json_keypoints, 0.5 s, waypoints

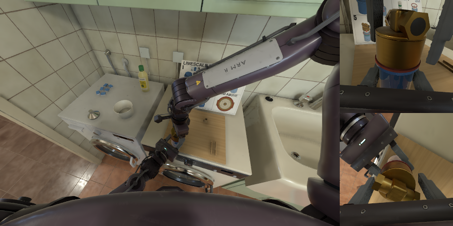R 402 -34 122, 0 0 -100, 96 29 0, 84. L 410 -40 64, 78 -61 -14, -61 -79 0, 56. Base. Camera 130 1 619, 63 1 -78, 1 -100 0
{"right": {"points": [402.1, -33.9, 241.6, 352.3, -48.6, 121.6, 452.3, -18.9, 121.7]}, "left": {"points": [316.3, 33.4, 80.2, 387.0, -69.4, 63.6, 433.4, -9.6, 63.5]}, "base": [0.0, 0.0, 0.000]}

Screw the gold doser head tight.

{"right": {"points": [402.7, -34.4, 241.3, 382.2, -52.3, 121.3, 422.7, -16.0, 121.3]}, "left": {"points": [316.5, 33.6, 80.7, 389.8, -65.5, 63.5, 430.4, -13.5, 63.6]}, "base": [0.0, 0.2, 0.000]}
